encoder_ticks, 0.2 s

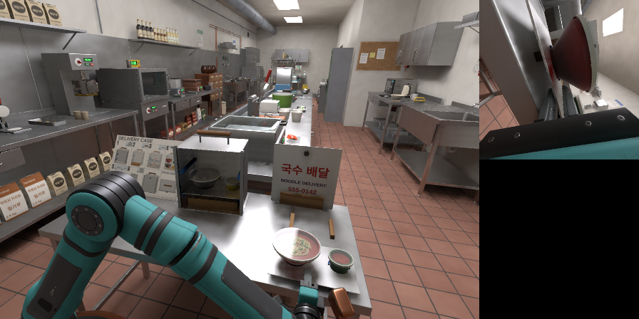R joints 98 29 103 93 87 -42, 174 -809 24, 98 -21 0, 0 0 100, 14. Base. Camera -412 -630 634, 93 5 -36, 6 -100 1
3161,2377,3217,3105,3038,1574,14,0,0,2048

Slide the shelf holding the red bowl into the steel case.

3146,2377,3215,3115,3026,1574,14,0,0,2048
